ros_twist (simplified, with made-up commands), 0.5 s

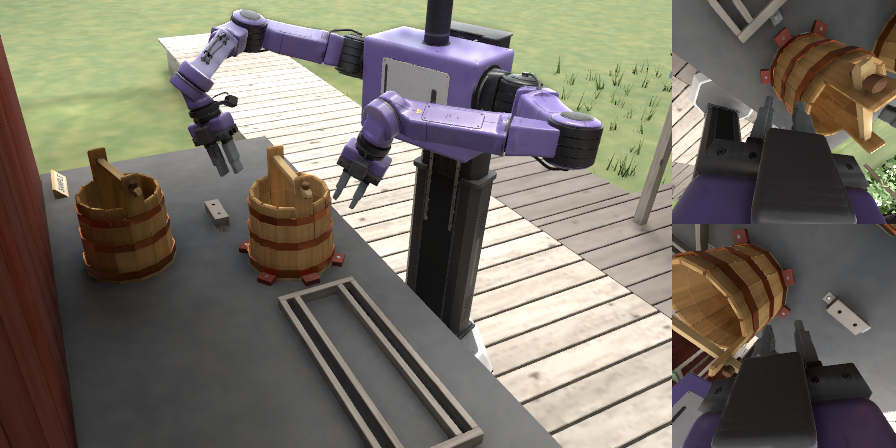R 544 -201 989, -14 34 -93, 36 -86 -37, 30. L 458 82 989, 15 -35 -93, 37 -85 38, 29. Base. Camera 1280 807 1595, -63 -58 -52, -68 73 1

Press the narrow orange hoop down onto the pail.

right_twist: {linear: {x: -0.156, y: -0.068, z: 0.137}, angular: {x: -0.36, y: -0.10, z: -0.47}}
right_gripper: {position: 0.051}
left_twist: {linear: {x: 0.064, y: 0.083, z: 0.136}, angular: {x: 0.37, y: 0.09, z: -0.54}}
left_gripper: {position: 0.052}
cmd_vel: {linear: {x: 0.000, y: 0.000}, angular: {z: 0.000}}
